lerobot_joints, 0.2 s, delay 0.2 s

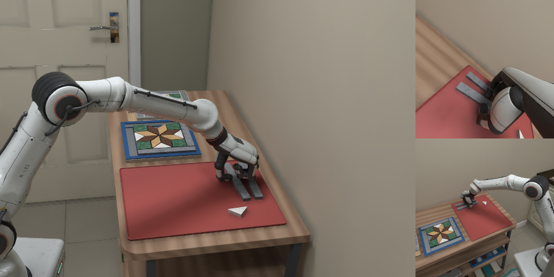R joints -35 29 86 -30 35 24, 672 397 9, 0 0 -100, 96 29 0, 6, tips 25 48 154, 25 89 156, 9 62 105, -14 57 94, -30 56 84. Torso joints 378. Base. Camera 520 -858 891, 4 86 -50, 100 -1 6
{"j1.pos": -34.6, "j2.pos": 28.9, "j3.pos": 86.3, "j4.pos": -30.4, "j5.pos": 35.4, "j6.pos": 24.1, "grip.pos": 4, "thumb_x.pos": 24.7, "thumb_y.pos": 48.2, "thumb_z.pos": 154.2, "index_x.pos": 24.8, "index_y.pos": 88.7, "index_z.pos": 156.5, "middle_x.pos": 8.8, "middle_y.pos": 61.7, "middle_z.pos": 104.7, "ring_x.pos": -14.0, "ring_y.pos": 56.9, "ring_z.pos": 93.6, "little_x.pos": -30.4, "little_y.pos": 55.6, "little_z.pos": 84.2, "t1.pos": 378.4, "forward.pos": 0.0, "left.pos": 0.0, "turn_left.pos": 0.0}

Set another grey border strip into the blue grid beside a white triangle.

{"j1.pos": -34.6, "j2.pos": 28.9, "j3.pos": 86.3, "j4.pos": -30.4, "j5.pos": 35.5, "j6.pos": 24.1, "grip.pos": 0, "thumb_x.pos": 25.6, "thumb_y.pos": 53.8, "thumb_z.pos": 152.1, "index_x.pos": 25.7, "index_y.pos": 82.6, "index_z.pos": 154.0, "middle_x.pos": 8.9, "middle_y.pos": 61.8, "middle_z.pos": 97.0, "ring_x.pos": -13.9, "ring_y.pos": 56.9, "ring_z.pos": 86.5, "little_x.pos": -29.1, "little_y.pos": 56.8, "little_z.pos": 78.7, "t1.pos": 378.4, "forward.pos": 0.0, "left.pos": 0.0, "turn_left.pos": 0.0}
